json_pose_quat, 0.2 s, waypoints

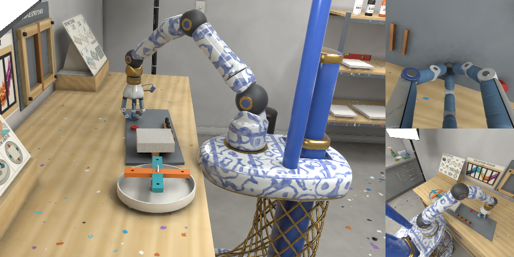R 491 -301 889, 0 1 -100, 0 100 1, 13, tips 0 -15 145, 13 7 145, -12 7 145. Base. Camera 357 1231 1475, -8 -92 -38, -100 5 8
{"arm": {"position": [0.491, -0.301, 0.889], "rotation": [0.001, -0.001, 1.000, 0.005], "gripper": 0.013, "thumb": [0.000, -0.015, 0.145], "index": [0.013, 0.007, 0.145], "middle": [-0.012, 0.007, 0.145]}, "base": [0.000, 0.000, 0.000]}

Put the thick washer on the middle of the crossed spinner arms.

{"arm": {"position": [0.492, -0.281, 0.929], "rotation": [0.001, -0.001, 1.000, 0.006], "gripper": 0.000, "thumb": [0.000, -0.011, 0.143], "index": [0.005, 0.003, 0.141], "middle": [-0.005, 0.003, 0.141]}}
